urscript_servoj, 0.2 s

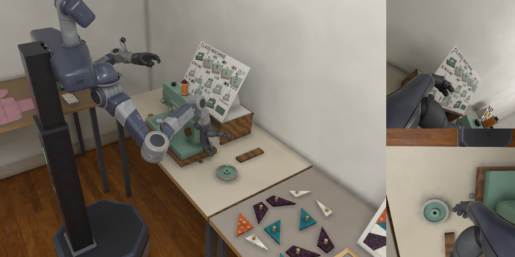R joints 72 66 -87 98 50 -84 -116, 497 -417 927, 67 -52 -54, -38 38 -84, 96, tips 15 -19 119, 21 112 120, 4 113 121, -13 114 117, -28 111 97. L joints 82 43 -69 91 122 -61 18, 491 225 1093, 1 -100 0, -100 -1 2, 62, tips 15 -8 125, 24 -85 126, 6 -85 126, -10 -40 66, -22 -39 60. Torso joints 596. Base. Camera -303 -1429 1879, 45 70 -56, 84 -54 1
servoj([1.2627, 1.1594, -1.5133, 1.7062, 0.8723, -1.4624, -2.0209]) # right
rq_move(0) # right
set_thumb([0.015, -0.019, 0.119]) # right
set_index([0.021, 0.112, 0.120]) # right
set_middle([0.004, 0.113, 0.121]) # right
set_ring([-0.013, 0.114, 0.117]) # right
set_little([-0.028, 0.111, 0.097]) # right
servoj([1.4345, 0.7446, -1.2077, 1.5875, 2.1268, -1.0657, 0.3136]) # left
rq_move(91) # left
set_thumb([0.015, -0.008, 0.125]) # left
set_index([0.024, -0.085, 0.126]) # left
set_middle([0.006, -0.085, 0.126]) # left
set_ring([-0.010, -0.040, 0.066]) # left
set_little([-0.022, -0.039, 0.060]) # left
set_torso([0.596])
set_base([0.000, 0.000, 0.0000])

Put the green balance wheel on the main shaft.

servoj([1.2677, 1.1234, -1.4588, 1.6636, 0.9167, -1.4575, -1.9630]) # right
set_thumb([0.015, -0.020, 0.119]) # right
set_index([0.021, 0.113, 0.120]) # right
set_ring([-0.013, 0.114, 0.118]) # right
set_little([-0.028, 0.111, 0.098]) # right
set_thumb([0.015, -0.009, 0.125]) # left
set_little([-0.021, -0.039, 0.060]) # left
set_base([0.000, 0.000, -0.0002])
